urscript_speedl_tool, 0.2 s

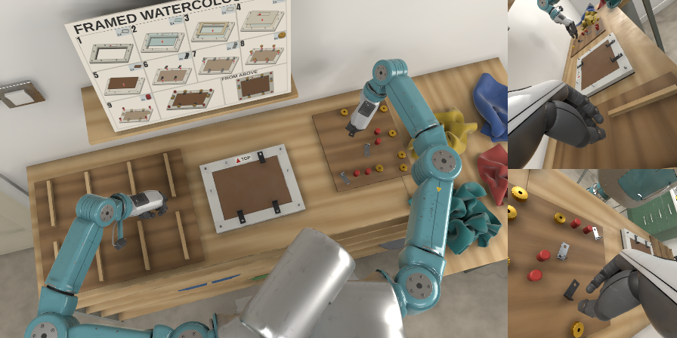R 298 1281 640, -8 95 29, -48 22 -85, 6, tips 15 32 125, 15 63 126, 6 44 74. L -269 1250 351, 0 100 0, -81 0 -58, 5, tips 15 -37 125, 24 -57 125, 6 -57 126. Base. Camera 2159, 0 93 36, 100 0 0

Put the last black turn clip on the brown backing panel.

speedl(in_tool([0.034, -0.020, 0.034, -0.01, -0.06, -0.23]), a=5) # right
rq_move(238) # right
set_thumb([0.000, 0.000, 0.000]) # right
set_index([0.000, 0.000, 0.000]) # right
set_middle([0.000, 0.000, 0.000]) # right
speedl(in_tool([0.000, 0.000, 0.000, 0.00, 0.00, 0.00]), a=5) # left
rq_move(241) # left
set_thumb([0.000, 0.000, 0.000]) # left
set_index([0.000, 0.000, 0.000]) # left
set_middle([0.000, 0.000, 0.000]) # left
set_base([0.000, 0.000, 0.00])
